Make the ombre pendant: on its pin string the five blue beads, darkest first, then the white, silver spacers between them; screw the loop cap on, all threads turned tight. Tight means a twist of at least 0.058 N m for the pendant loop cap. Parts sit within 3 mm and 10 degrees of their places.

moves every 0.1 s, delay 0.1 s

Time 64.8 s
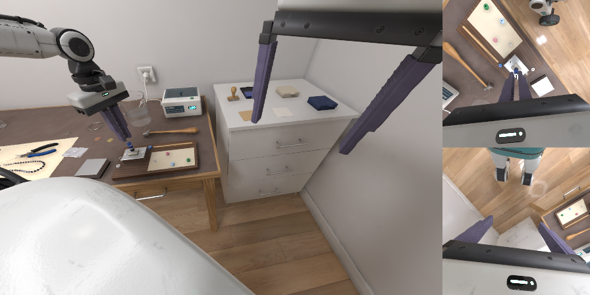C543 R532538299500600500417500555128e578483241 L418585349500600500460500408011e385499284

L500510501
L500506501500500500513
hold
hold
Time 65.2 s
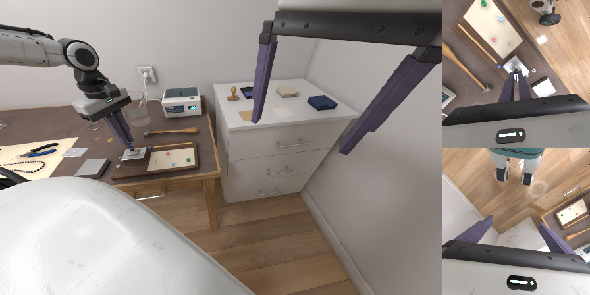C543 R532538299500600500417500555128e578483241 L418588349500600500460500408011e385500285

hold
hold
hold
L500494499
L500486500
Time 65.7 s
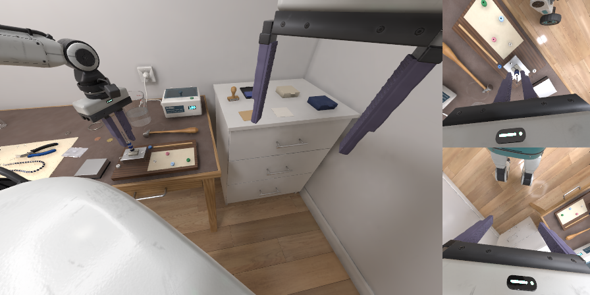C543 R532538299500600500417500555128e577483241 L418588349500600500460500408024e385500284

L500475500
L501467501
L503469504500498500500
L507477508499495500500e508493507
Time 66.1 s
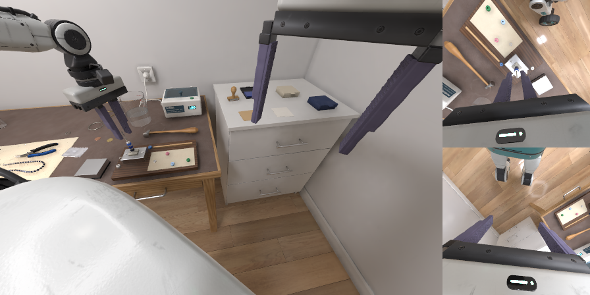C543 R532538299500600500417500555128e577483240 L419576349500600501461501408024e386497283

L514490515499490500500e511495518
L519502521500486500500e513498525
L517517519500483500500
L512528514501482500500
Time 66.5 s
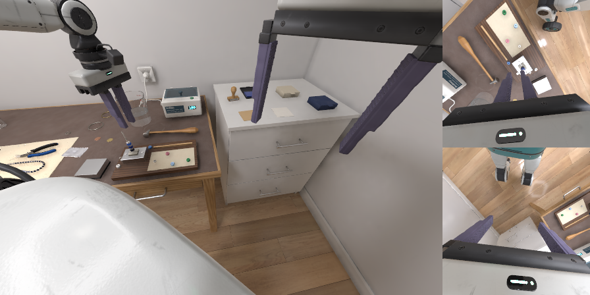C543 R532538299500600500417500555128e577483241 L425573357499600500477499403024e391496292

L508533510501482499500
L506535507501484499500
L504533505501486500500
L504529504500488500500
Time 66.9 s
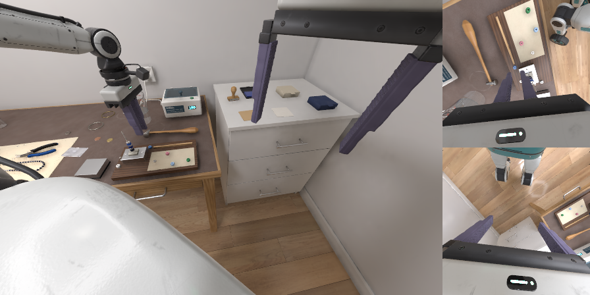C543 R532538299500600500417500555128e577483240 L428586360500600500500500400024e393499297

L503524503500491500500
L502520502501494500500
L501514501501497500500
L501508500
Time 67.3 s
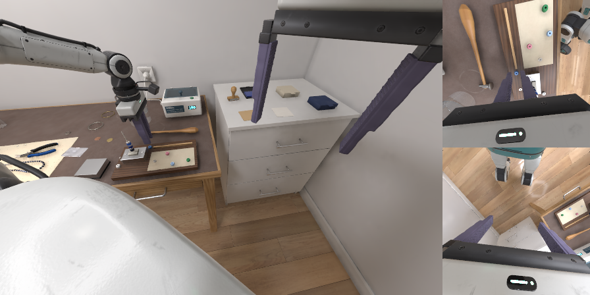C543 R532538299500600500417500555128e577483240 L429598362499600500515500401024e394503302

hold
L500501500
hold
hold
hold
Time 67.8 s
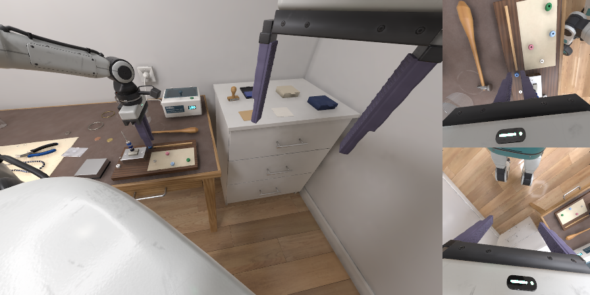C543 R532538299500600500417500555128e577483240 L430599362500600500516500401024e393503303

L500505500
L500511501
L500513501
L500512500e502502504
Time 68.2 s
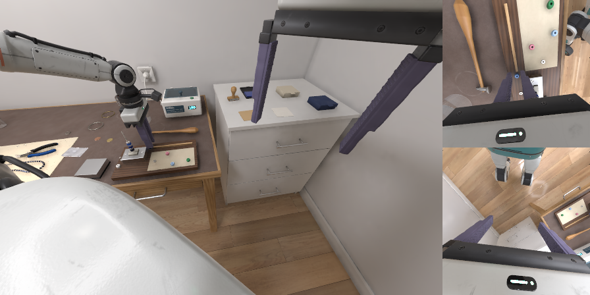C543 R532538299500600500417500555128e577483241 L430603362499600500516500401024e393505304

L500509500
L500506500
hold
hold
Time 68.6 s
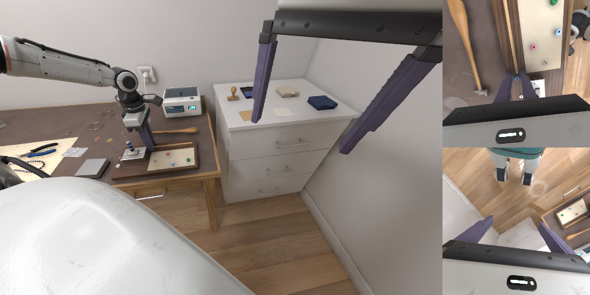C543 R532538299500600500417500555128e577483240 L430606362499600500516500401024e394506305

L500500500500500500484
hold
hold
hold
hold
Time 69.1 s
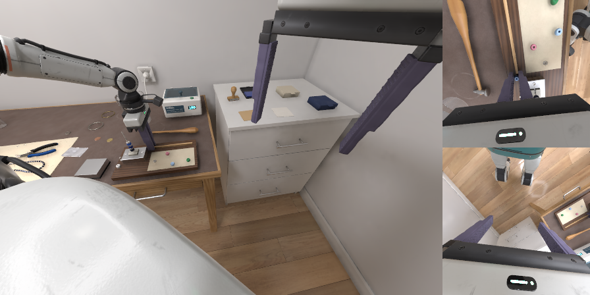C543 R532538299500600500417500555128e577483240 L430606362499600500516500401014e394506305

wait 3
L500494500
L500487500
L500475499
L499465498500501500500
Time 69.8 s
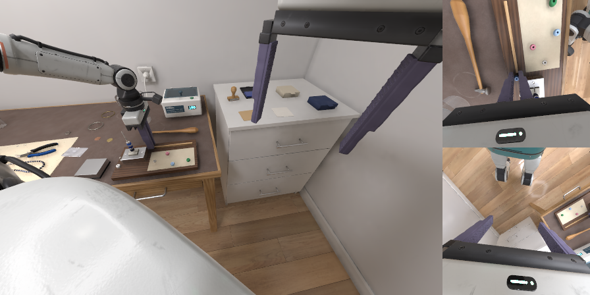C543 R532538299500600500417500555128e577483240 L430602362500600500516500401014e394503303

L497457497500503500500
L496453495499505500504
L495455493499506500500
L494460492499506500500
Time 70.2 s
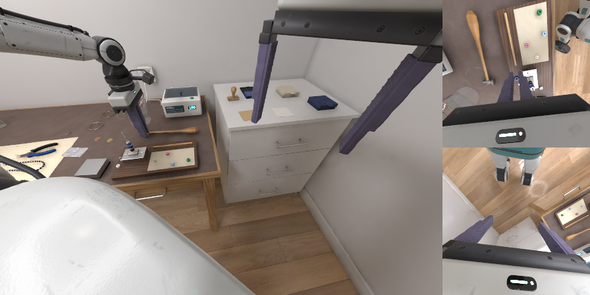C543 R532538299500600500417500555128e577483241 L428583360500600500510500401014e393496295

L490472487499506500500e497489481
L486484482500505500500
L485493480500504500500
L487499483499503500500
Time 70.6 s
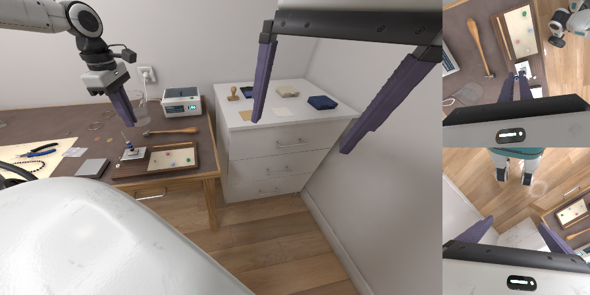C543 R532538299500600500417500555128e577483240 L424572355500600501502501400014e391493288

L491502489499502501500
L495501493
hold
L499500499
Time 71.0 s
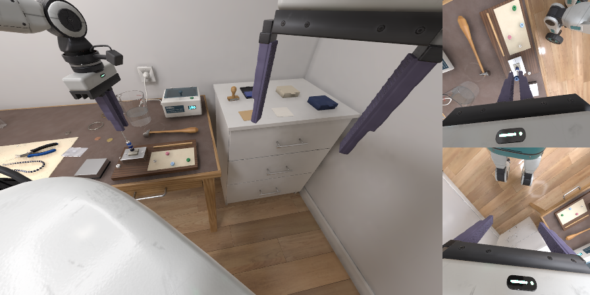C543 R532538299500600500417500555128e577483240 L420572349500600500499500400014e389493282

hold
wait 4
L501501500
L502502500500501500500
L501504500
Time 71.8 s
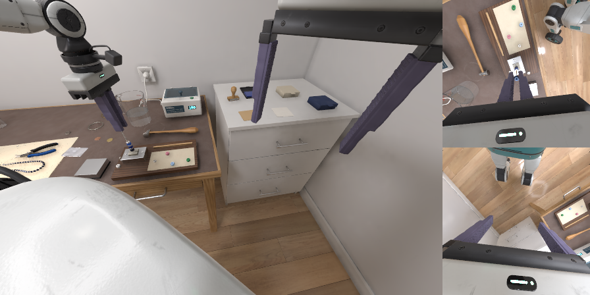C543 R532538299500600500417500555128e577483240 L420572349499600500499500400014e389493282

L500505500
L500505500
L501505500
L500505500
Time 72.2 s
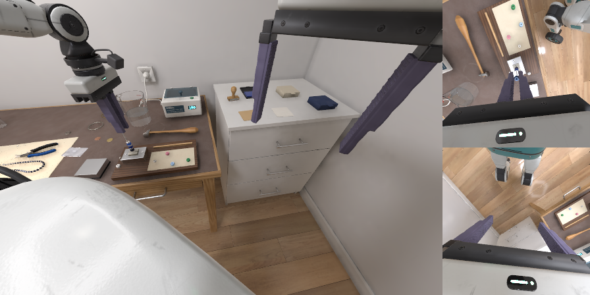C543 R532538299500600500417500555128e577483240 L420574349500600500498500400014e388494283

L500504500
L500499500
hold
hold
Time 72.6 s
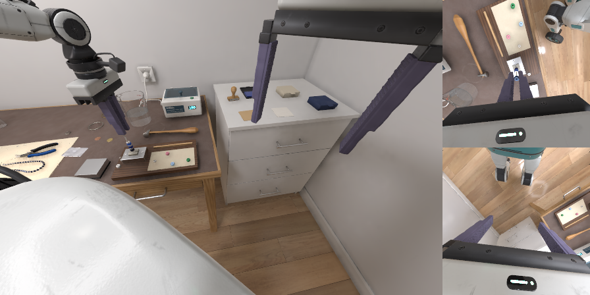C543 R532538299500600500417500555128e577483241 L420575349499600500498500400014e388494283

hold
hold
hold
L500495500
L500490500
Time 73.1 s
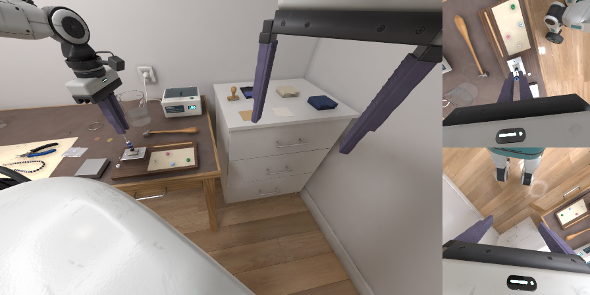C543 R532538299500600500417500555128e577483240 L420575349500600500498500400014e388493282

L500492500
hold
hold
hold
hold
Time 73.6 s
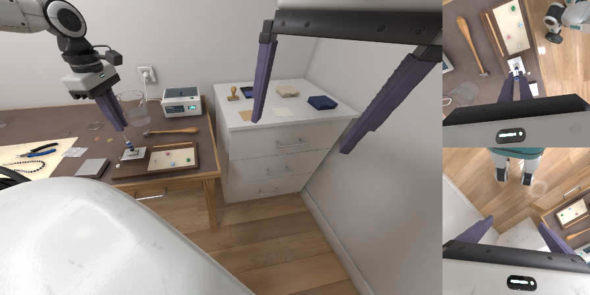C543 R532538299500600500417500555128e577483240 L420572349499600500498500400014e388493282

L500501500
L501503500
L501504500
L500504500
L500505500
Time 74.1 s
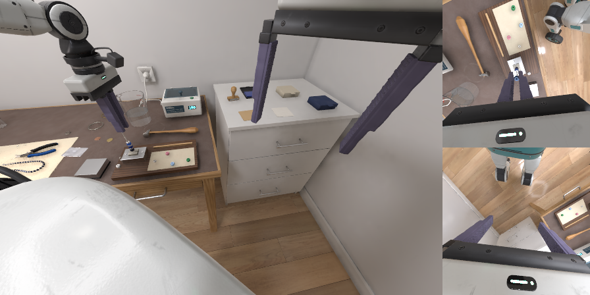C543 R532538299500600500417500555128e577483240 L420573349499600500498500400014e388493282

L500505500
L500505500
L500504500
L500504500
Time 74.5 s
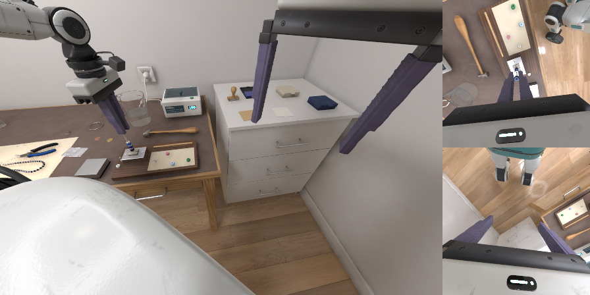C543 R532538299500600500417500555128e577483241 L420575349499600500498500400014e388494283

hold
hold
hold
L501508501
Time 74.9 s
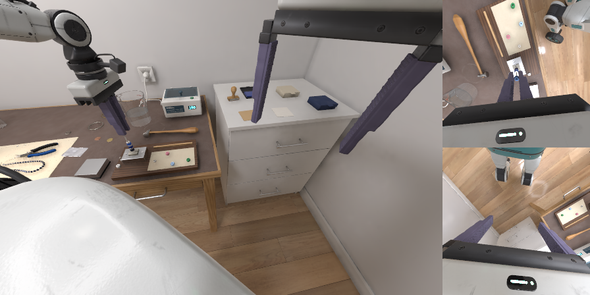C543 R532538299500600500417500555128e577483241 L420576349499600500498500400014e388494283

L501515501
L501520501
L501520500
L500515500
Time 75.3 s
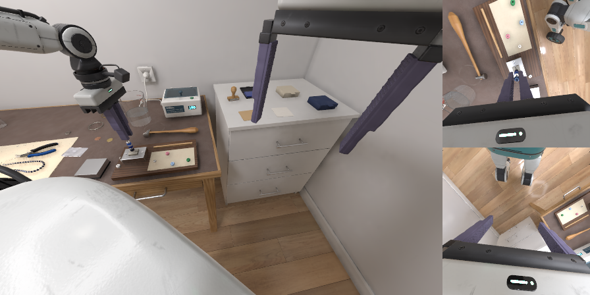C543 R532538299500600500417500555128e577483241 L420583349500600500498500400014e387496285

L500510501500500500510
L500505501500500500507
hold
hold
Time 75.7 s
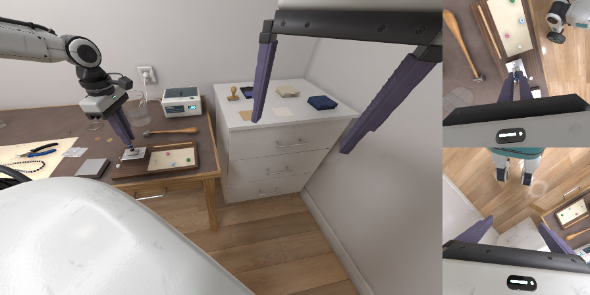C543 R532538299500600500417500555128e577483241 L420586349500600500498500400024e387497286

hold
hold
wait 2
L500493500
L500485500
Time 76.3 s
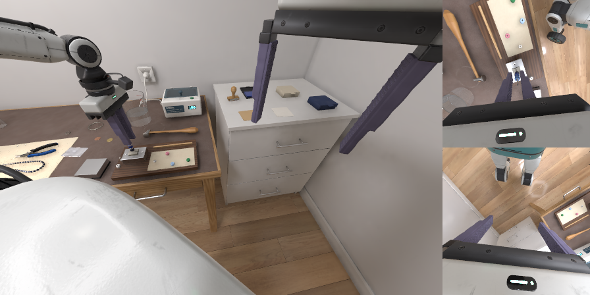C543 R532538299500600500417500555128e577483240 L420586349500600500498500400021e387497285

L500475500
L501468499
L509473497500501500500
L518483494500502500500
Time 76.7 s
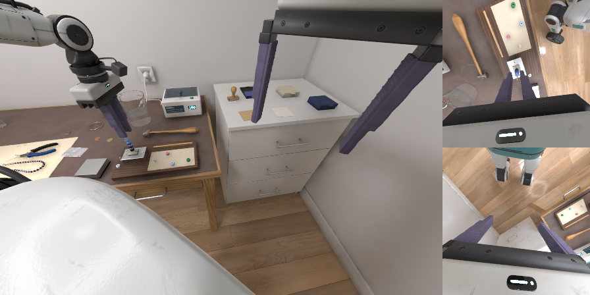C543 R532538299500600500417500555128e577483240 L421574349500600500498500400021e388494282

L526499491500504500500
L530514490500506500500
L525530492499506500500e503504514
L518541494499506499500e502508516
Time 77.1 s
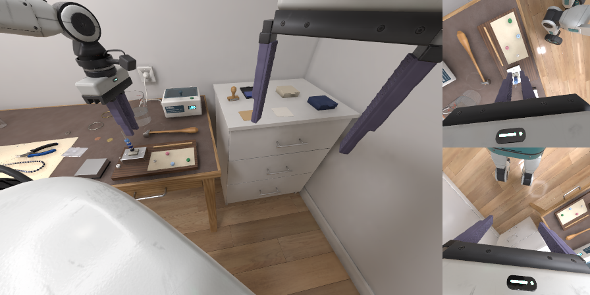C543 R532538299500600500417500555128e577483241 L432576345499600501491500400021e390494287

L513541495500506499500
L510536496500505499500
L507529498500504499500
L504523499
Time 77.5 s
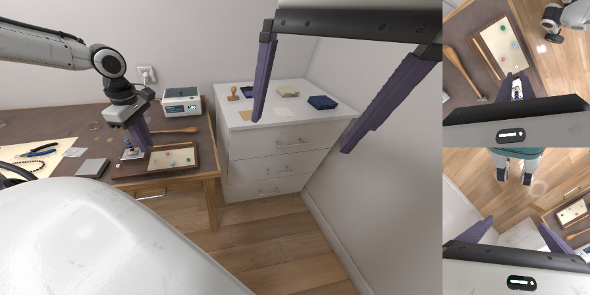C543 R532538299500600500417500555128e577483240 L438593343500600499483499401021e390498293

L502515499501501500500
L501509500
hold
L500501500
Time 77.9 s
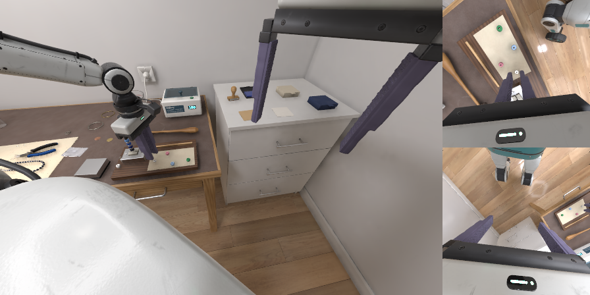C543 R532538299500600500417500555128e577483240 L439599343500600500481500402021e390500295

hold
hold
hold
L500505500
L500511500
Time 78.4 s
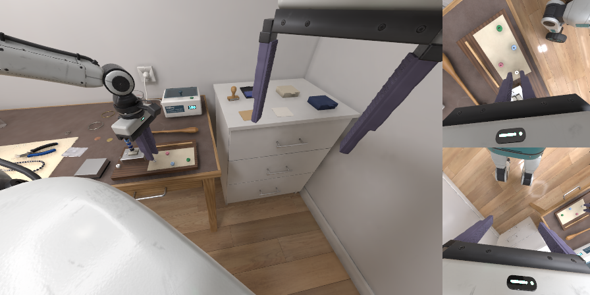C543 R532538299500600500417500555128e577483240 L439600343500600500482500402021e390500295

L500513500
L500512499
L500509499
L500506500
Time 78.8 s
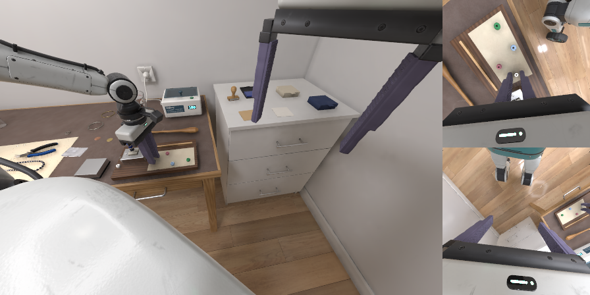C543 R532538299500600500417500555128e577483240 L439605343500600500482500402021e390503297

hold
hold
L500500500500500500486
hold
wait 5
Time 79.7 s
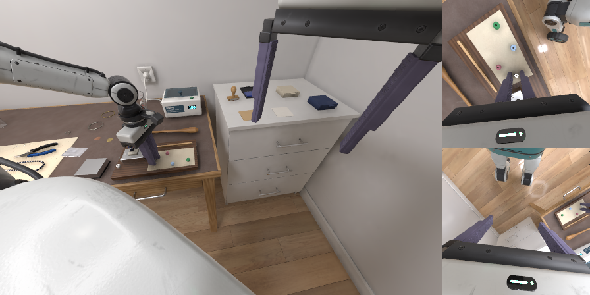C543 R532538299500600500417500555128e577483240 L439606343500600500482500402018e390503298

hold
hold
L500500500500500500496
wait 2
L500494500
L500487500
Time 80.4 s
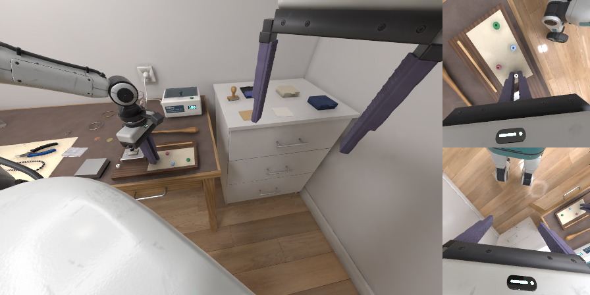C543 R532538299500600500417500555128e577483240 L439605343500600500482500402011e390502297

L499475501
L496465502
L491458503
L486455504
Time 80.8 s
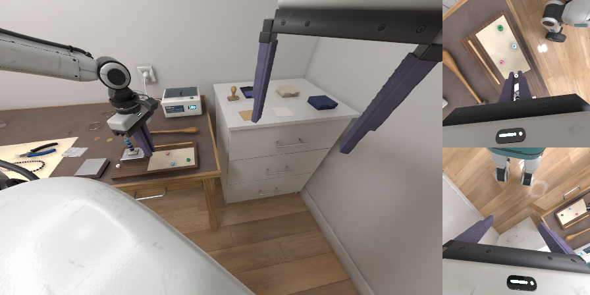C543 R532538299500600500417500555128e577483240 L437590344500600501481501402011e389497291

L484456505
L482460506
L477472507
L474484508
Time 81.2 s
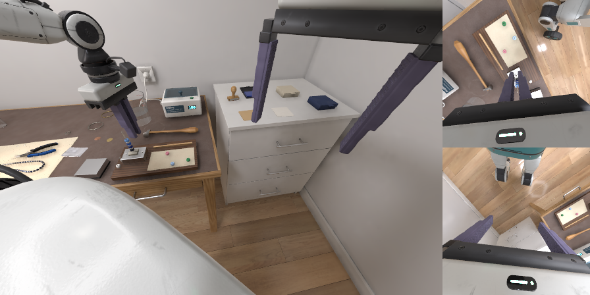C543 R532538299500600500417500555128e577483241 L430574346500600501481501402011e389494284

L475494507
L479499506
L486501504
L492501503
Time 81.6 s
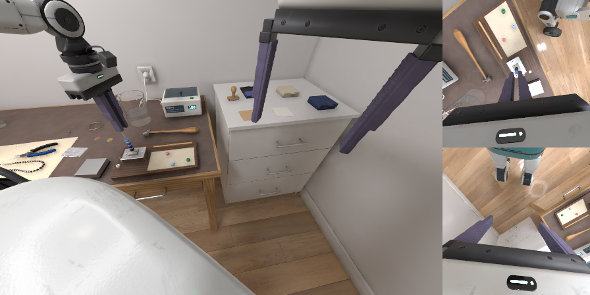C543 R532538299500600500417500555128e577483240 L420572349500600500482500402011e387495281

L496501502
hold
hold
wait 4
L500501500
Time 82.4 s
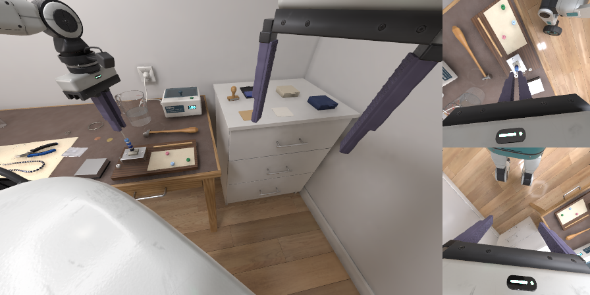C543 R532538299500600500417500555128e577483240 L418572349500600500481500402011e387495281

L500502500
L501504499
L501505499
L500505500
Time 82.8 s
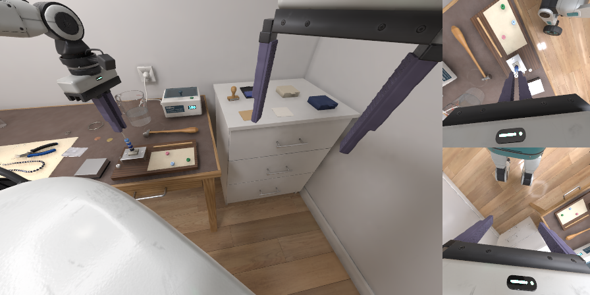C543 R532538299500600500417500555128e577483240 L418574349500600500482500402011e387495282

L500504500
L500504500
L500505500
L500504500
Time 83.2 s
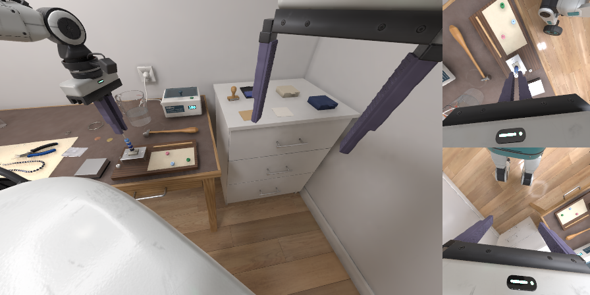C543 R532538299500600500417500555128e577483240 L418576349500600500482500402011e386496282

L501503501
hold
hold
L501505501
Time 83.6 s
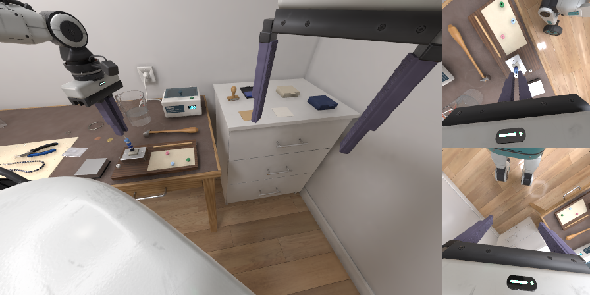C543 R532538299500600500417500555128e577483241 L418576349500600500482500402011e386496282

L501511501
L501515501e500500503
L501514501
L501511501
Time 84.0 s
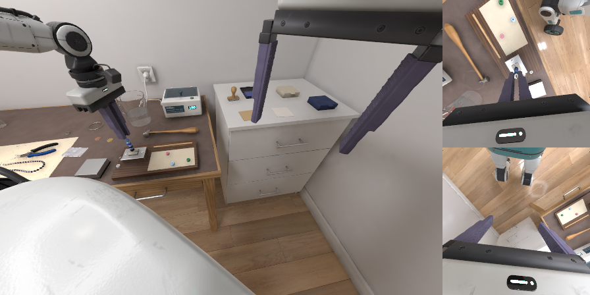C543 R532538299500600500417500555128e578483241 L418582349500600500482500402011e386497283

L501507501500500500513
L501503501
hold
hold
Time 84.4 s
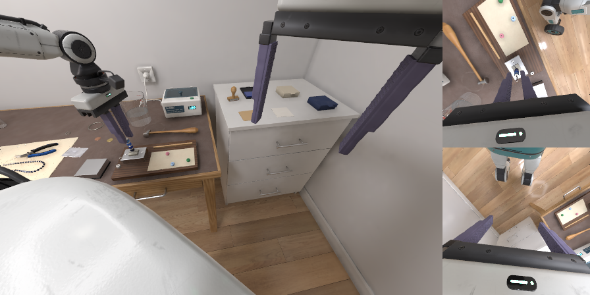C543 R532538299500600500417500556128e578483241 L419584349500600500482500402024e386498284

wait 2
L499494500
L499486500
L500477500
L503472499
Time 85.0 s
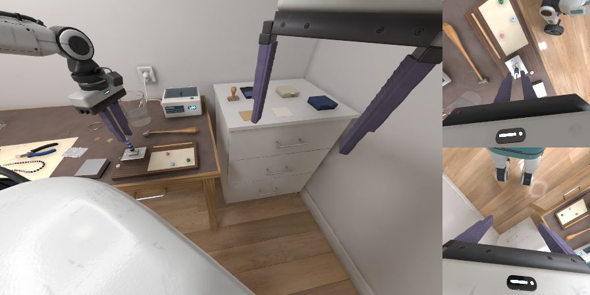C543 R532538299500600500417500555128e578483240 L418580349500600500482500402024e387496282

L511477497
L521488494
L533501491
L540513489
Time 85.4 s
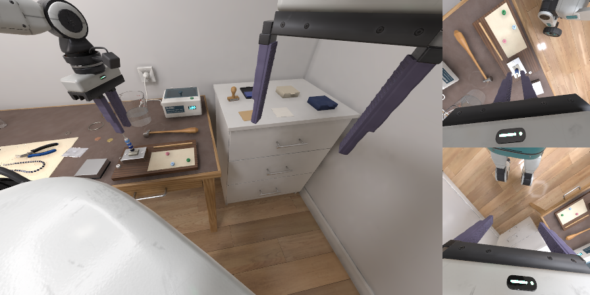C543 R532538299500600500417500555128e577483241 L425572347500600500482500402024e389494283

L541524489
L538532490e510501521
L535533490
L533531491
